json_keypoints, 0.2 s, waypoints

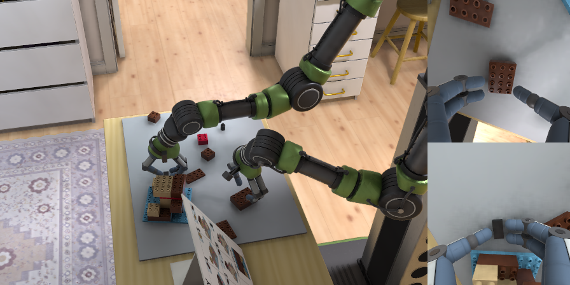R 664 -142 10, 0 0 -100, -100 8 0, 19, tips 0 -19 129, 12 17 130, -12 17 131. L 455 0 51, 0 0 -100, 43 -90 0, 40, tips 0 30 130, 12 -28 131, -12 -28 131. Base. Camera 733 989 1200, -14 -72 -68, -98 19 0
{"right": {"points": [664.5, -141.4, 129.7, 683.8, -143.2, 9.7, 645.0, -140.0, 9.7], "thumb": [0.0, -18.6, 129.3], "index": [11.5, 17.4, 130.4], "middle": [-11.5, 17.3, 130.5]}, "left": {"points": [454.9, -0.8, 171.2, 467.8, -27.8, 51.2, 441.8, 26.8, 51.3], "thumb": [0.0, 29.6, 129.8], "index": [11.5, -27.9, 130.7], "middle": [-11.5, -27.9, 130.6]}, "base": [0.0, 0.0, 0.000]}

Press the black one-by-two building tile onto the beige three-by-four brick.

{"right": {"points": [664.4, -141.4, 128.5, 684.0, -143.2, 8.5, 644.6, -139.9, 8.5], "thumb": [0.0, -19.0, 129.8], "index": [11.5, 17.8, 130.7], "middle": [-11.5, 17.3, 130.8]}, "left": {"points": [454.9, -0.6, 171.1, 468.0, -27.9, 51.0, 441.9, 27.0, 51.1], "thumb": [0.0, 29.6, 129.9], "index": [11.5, -28.6, 131.0], "middle": [-11.5, -28.6, 130.9]}, "base": [0.0, 0.2, 0.000]}
